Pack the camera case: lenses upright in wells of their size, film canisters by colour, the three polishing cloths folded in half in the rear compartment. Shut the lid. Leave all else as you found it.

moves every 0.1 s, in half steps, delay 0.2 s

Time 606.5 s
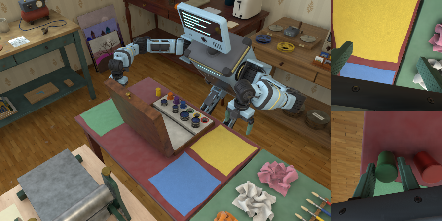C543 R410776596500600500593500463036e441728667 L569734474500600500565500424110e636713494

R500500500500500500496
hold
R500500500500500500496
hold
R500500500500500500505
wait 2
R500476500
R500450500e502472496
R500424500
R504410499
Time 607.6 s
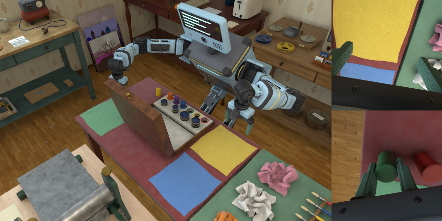C543 R410775596500600500593500463032e441727667 L569734474500600500565500424110e636713494

R522418491500498500500
R541444482501496499500
R565470471501496499500
R584490462500496500500e502488487
R591500458500494500500
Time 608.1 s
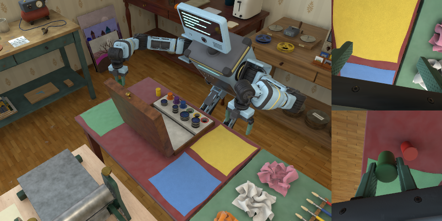C543 R414755594500600500593500464032e442719664 L569734474500600500565500424110e636713494

R593500459500494497500
R593500459500494497500
R593500459500494500500
R591500458500494500500e506486462
R591500458499494499500
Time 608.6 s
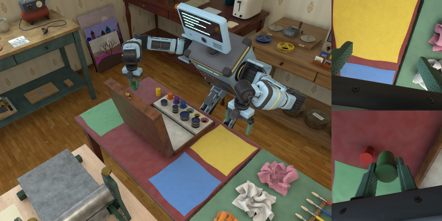C543 R438754583500600500595500469032e442717659 L569734474500600500565500424110e636713494

R593500459499494499500
R593500459501494499500
R591500458501494499500
R593500456500492500500e520488439
R594500458499494499500e526482436
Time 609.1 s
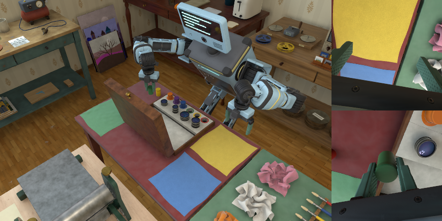C543 R463754572500600500597500474032e444714646 L569734474500600500565500424110e636713495

R593498459500494500500
R590498459500494500500
R593500459499494499500
R593500459499494499500
R591500458500494500500e549488432
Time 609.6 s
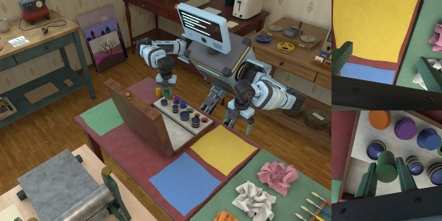C543 R489753561500600500598500480032e452711627 L569734474500600500565500424110e635713494

R590500459500494500500e556482433
R588504460500494500500
R567526469499496499500
R542550481499496499500
R519556491
